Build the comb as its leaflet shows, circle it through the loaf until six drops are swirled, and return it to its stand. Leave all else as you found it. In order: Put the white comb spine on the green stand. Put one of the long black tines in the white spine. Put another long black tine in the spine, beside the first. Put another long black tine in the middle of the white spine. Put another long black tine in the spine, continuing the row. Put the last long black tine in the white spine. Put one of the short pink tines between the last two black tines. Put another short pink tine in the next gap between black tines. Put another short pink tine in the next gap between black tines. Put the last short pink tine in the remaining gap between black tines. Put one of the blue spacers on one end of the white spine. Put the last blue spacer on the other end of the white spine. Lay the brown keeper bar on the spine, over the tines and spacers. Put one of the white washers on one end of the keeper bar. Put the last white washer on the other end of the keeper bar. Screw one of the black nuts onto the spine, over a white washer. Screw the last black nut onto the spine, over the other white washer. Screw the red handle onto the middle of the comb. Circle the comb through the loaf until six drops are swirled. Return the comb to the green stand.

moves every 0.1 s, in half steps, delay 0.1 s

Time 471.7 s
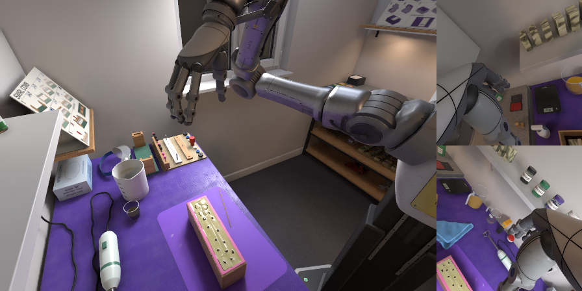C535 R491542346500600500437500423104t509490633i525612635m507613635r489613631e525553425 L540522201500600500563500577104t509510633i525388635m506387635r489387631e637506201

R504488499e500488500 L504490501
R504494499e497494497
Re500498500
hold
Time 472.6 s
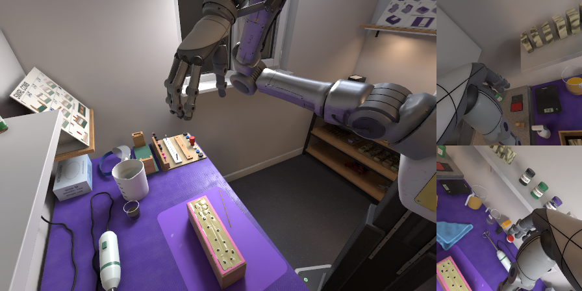C535 R491541345500600500437500422104t509490633i525612635m507613635r489613631e525552425 L540520201500600500563500577104t509510633i525388635m506387635r489387631e637505201

R501506487
R499508482499496498500e491500492
R497510476498496499500e491502492
R498516471498494499500e491504492
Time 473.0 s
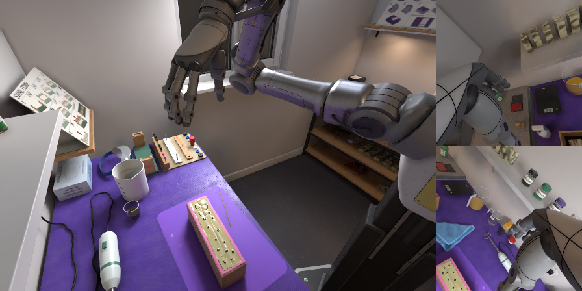C535 R490543341501600499439500421104t509490633i525612635m507613635r489613631e524552424 L540520201500600500563500577104t509510633i525388635m506387635r489387631e637505201

R499520467498494499500e488500487
R497522461498494499500e488500489
R496528457497492497500e488498487
R497534453497490497500e488498487
